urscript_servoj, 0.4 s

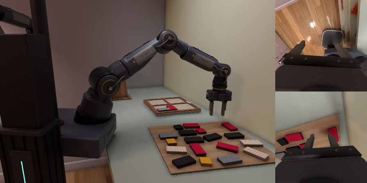R joints 50 45 -35 57 20 64 -84, 273 -730 77, 0 0 -100, 10 -100 0, 48. L joints 1 -4 3 106 -20 80 5, 341 286 314, 0 0 -100, 0 -100 0, 110. Torso joints 523. Base. Camera -722 -454 436, 96 13 -25, 14 -99 -1
servoj([0.8687, 0.7837, -0.6186, 1.0029, 0.3517, 1.1241, -1.4604]) # right
rq_move(143) # right
servoj([0.0194, -0.0769, 0.0509, 1.8422, -0.3499, 1.3998, 0.0957]) # left
rq_move(0) # left
set_torso([0.523])
set_base([0.000, 0.000, 0.0000])

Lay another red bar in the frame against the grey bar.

servoj([1.0812, 0.9130, -0.5282, 0.7026, 0.3589, 1.2504, -1.7331]) # right
servoj([0.0192, -0.0767, 0.0513, 1.8421, -0.3507, 1.3999, 0.0966]) # left
set_base([0.000, 0.000, 0.0004])
